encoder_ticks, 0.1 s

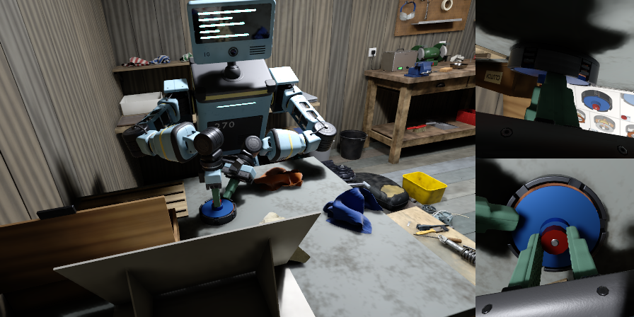R joints 110 30 -76 85 -100 97 -29, 577 -162 56, 1 2 -100, 99 -14 1, 28. L joints 96 14 -84 104 -156 56 -125, 536 -123 40, 59 -59 -55, 70 71 -1, 0. Torso joints 360. Base. Camera 1360 -221 558, -90 16 -42, 20 98 -7
3300,2390,1187,3019,915,3152,1722,28,3144,2212,1088,3233,277,2680,630,0,360,0,0,2048

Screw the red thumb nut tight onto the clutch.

3300,2389,1187,3015,914,3152,1720,25,3141,2208,1080,3220,286,2680,627,0,360,0,0,2048
